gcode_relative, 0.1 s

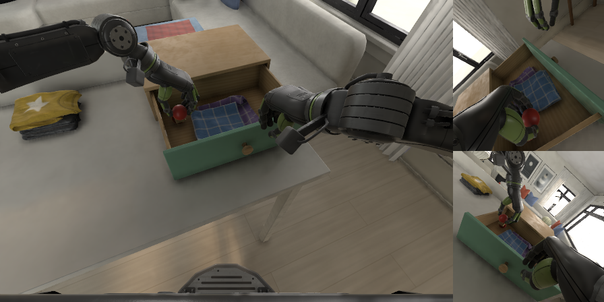R 405 -93 1035, 21 11 -97, 86 46 24, 8, tips 15 35 124, 21 58 125, 4 59 125, -13 59 122, -28 61 109. L 518 125 979, -3 10 -99, -36 93 11, 32, tips 15 -23 124, 21 -70 125, 4 -70 125, -13 -64 122, -27 -67 109. Base. Head 0 54. Camera 96 0 1378, 59 0 -81, 0 -100 0

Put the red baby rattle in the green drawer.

T1 G91 G1 X0.0 Y0.0 Z0.0 A0.0 B0.0 C0.0 S8.4
T2 G91 G1 X-5.9 Y-3.6 Z-7.1 A1.8 B0.7 C0.0 S17.1
